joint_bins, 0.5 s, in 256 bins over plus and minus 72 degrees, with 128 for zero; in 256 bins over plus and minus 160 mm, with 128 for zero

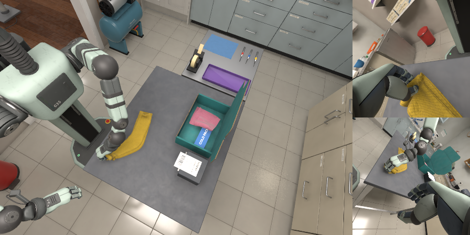R joints 155 72 32 112 52 -34 -108, 421 -300 155, 0 1 -100, 42 91 1, 40, tips 13 13 104, 17 66 105, 3 65 105, -10 66 102. L joints 120 -13 27 93 -22 -33 -89, 373 -87 13, 2 3 -100, 59 81 3, 4, tips 13 -35 102, 17 -52 105, 3 -52 104, -10 -50 103. Torso joints 714. Base. Camera 758 -142 929, -18 41 -89, 86 50 5

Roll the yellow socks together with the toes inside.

128 128 128 128 128 128 128 127 128 128 128 128 128 128 128 128 128 128 128 128 128 130 128 128 126 127 127 0 128 127 128 129 130 127 128 129 128 128 129 128 128 128 128 128
